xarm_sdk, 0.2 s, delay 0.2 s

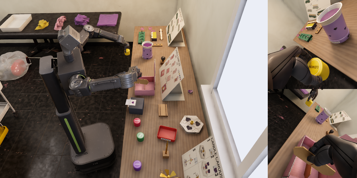R 522 23 144, -1 -1 -100, 52 85 -2, 0, tips 12 34 104, 20 44 105, 5 45 105, -8 36 47, -18 35 43. L 569 487 135, 1 0 -100, -65 -76 -1, 32, tips 12 -9 105, 12 -69 105, 5 -38 53, -8 -35 47, -18 -35 43. Base. Camera 174 -1224 1316, 18 69 -70, 96 -29 -4
right.set_servo_cartesian([522.5, 23.0, 144.0, -179.1, 0.1, 148.5])
right.set_gripper_position(0)
right.move_thumb(12.4, 33.8, 104.0)
right.move_index(19.7, 43.9, 105.4)
right.move_middle(5.2, 45.3, 105.0)
right.move_ring(-8.1, 35.8, 46.8)
right.move_little(-18.4, 34.9, 42.7)
left.set_servo_cartesian([568.8, 487.4, 134.6, -179.6, -0.2, -40.8])
left.set_gripper_position(339)
left.move_thumb(12.2, -8.7, 104.5)
left.move_index(12.5, -69.1, 105.5)
left.move_middle(5.1, -37.8, 53.1)
left.move_ring(-8.5, -35.0, 47.4)
left.move_little(-18.2, -34.7, 42.6)
base.move(0.0, 0.0, 0.0)

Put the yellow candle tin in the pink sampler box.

right.set_servo_cartesian([576.2, 49.0, 129.3, -180.2, 0.1, 160.5])
right.set_gripper_position(5)
right.move_thumb(13.9, 48.4, 98.9)
right.move_index(17.6, 35.5, 102.4)
right.move_middle(4.7, 39.0, 101.7)
right.move_ring(-8.2, 35.9, 46.6)
right.move_little(-18.1, 35.0, 42.7)
left.set_servo_cartesian([569.4, 486.9, 134.9, -179.6, -0.2, -40.8])
left.set_gripper_position(179)
left.move_thumb(12.8, -23.9, 102.7)
left.move_index(13.8, -54.1, 103.7)
left.move_ring(-8.8, -34.3, 48.2)
left.move_little(-17.9, -34.7, 42.5)
base.move(0.0, -0.1, 0.0)
